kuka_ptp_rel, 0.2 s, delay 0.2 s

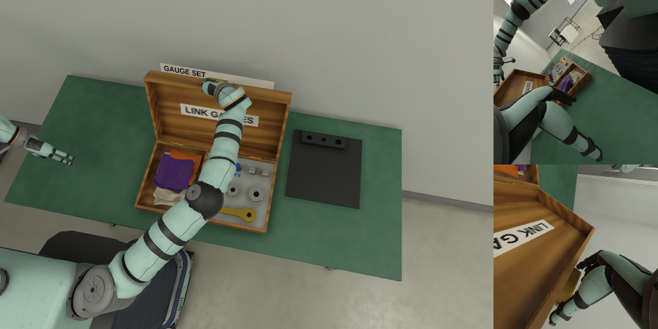R joints 101 64 -106 50 -20 51 32, 710 -335 313, 81 -1 -59, 1 100 0, 59, tips 12 -10 103, 13 85 105, 5 37 62. L joints 132 67 -144 117 -18 36 81, 392 172 183, 0 0 -100, 1 100 0, 81, tips 13 11 103, 18 -88 105, 3 -90 105. Torso joints 293. Base. Camera 141 -545 1107, 35 7 -93, 18 -98 0

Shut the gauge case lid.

R: PTP_REL {A1 0.02, A2 0.04, A3 0.00, A4 0.07, A5 0.00, A6 -0.04, A7 0.02}
R: GRIP(52.3)
R: SET_thumb({thumb_x 0.0, thumb_y 2.0, thumb_z 0.0})
R: SET_index({index_x 0.0, index_y -2.0, index_z -1.0})
